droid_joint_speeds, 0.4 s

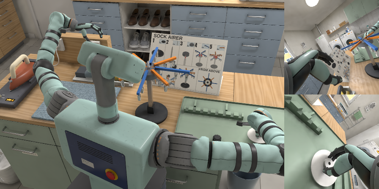R joints 47 82 -60 98 63 -50 62, 525 -427 906, 3 -10 -99, 100 -5 3, 29, tips 13 19 105, 20 60 105, 5 60 105. L joints 57 75 -13 56 163 -110 -5, 516 426 1215, 4 -54 -84, -64 64 -43, 48, tips 13 -9 104, 18 -70 105, 3 -70 105. Torso joints 282. Base. Camera -454 -434 1879, 65 41 -64, 48 -87 -7

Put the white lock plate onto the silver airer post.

[0.02, 0.02, 0.01, 0.02, 0.03, -0.02, 0.00, 0.88, 0.002, 0.029, -0.009, -0.001, -0.022, -0.005, 0.000, -0.020, -0.006, 0.00, 0.00, 0.00, 0.00, 0.00, 0.00, 0.00, 0.41, 0.000, 0.000, 0.000, 0.000, 0.000, 0.000, 0.000, 0.000, 0.000, 0.000, 0.000, 0.000, 0.000]
